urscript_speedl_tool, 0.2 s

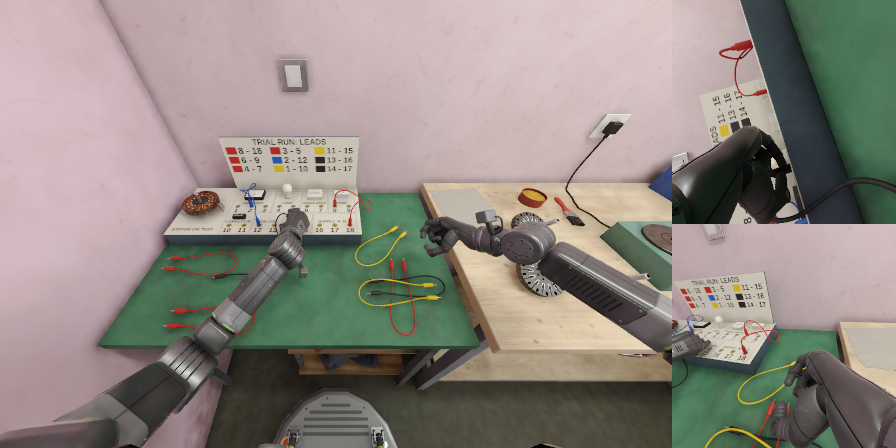R 231 467 390, -67 74 3, 4 0 100, 12, tips 17 28 106, 17 66 108, 6 44 74, -10 40 66, -21 39 60. L -167 539 546, -62 42 66, -71 5 -70, 0, tips 12 -37 105, 18 -57 109, 7 -45 63, -10 -43 56, -22 -41 51. Base. Head 0 45. Camera 1458, 0 71 71, 100 0 0

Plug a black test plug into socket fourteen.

speedl(in_tool([0.000, 0.000, 0.000, 0.00, 0.00, 0.00]), a=5) # right
rq_move(222) # right
set_thumb([0.000, 0.000, 0.000]) # right
set_index([0.000, 0.000, 0.000]) # right
set_middle([0.000, 0.000, 0.000]) # right
set_ring([0.000, 0.000, 0.000]) # right
set_little([0.000, 0.000, 0.000]) # right
speedl(in_tool([0.000, 0.000, 0.000, 0.00, 0.00, 0.00]), a=5) # left
rq_move(254) # left
set_thumb([0.000, 0.000, 0.000]) # left
set_index([0.000, 0.000, 0.000]) # left
set_middle([0.000, 0.000, 0.000]) # left
set_ring([0.000, 0.000, 0.000]) # left
set_little([0.000, 0.000, 0.000]) # left
set_base([0.000, 0.000, 0.00])
set_head([0.00, 0.00])
